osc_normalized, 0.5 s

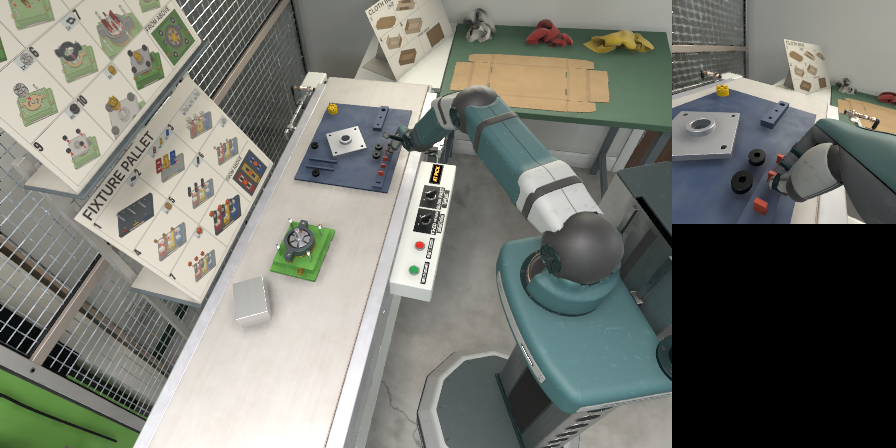R 225 -718 34, 47 -21 -85, -41 -91 0, 0, tips 15 39 124, 16 54 126, 7 44 68. Base. Camera 425 347 1077, 1 -61 -79, -98 14 -12

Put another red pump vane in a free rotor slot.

[0.208, 0.215, 0.425, -0.003, 0.010, 0.098, 1.00, 0.000, 0.000, 0.000, 0.000, 0.000, 0.000, 0.000, 0.001, -0.027, 0.000, 0.000, 0.000]
